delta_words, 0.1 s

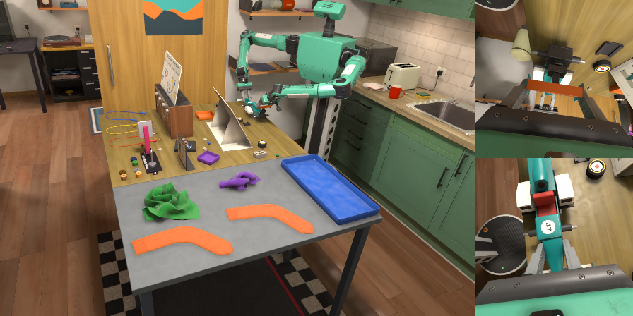R 119 884 2309, 21 84 -50, -92 -1 -40, 33. L 224 833 2081, -29 71 64, -91 -1 -41, 88. Base. Camera 954, 3 51 86, 100 -6 0

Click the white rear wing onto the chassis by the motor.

R right 2 down 1 away 1 close 32 L left 1 cw 1 close 10 B500500500
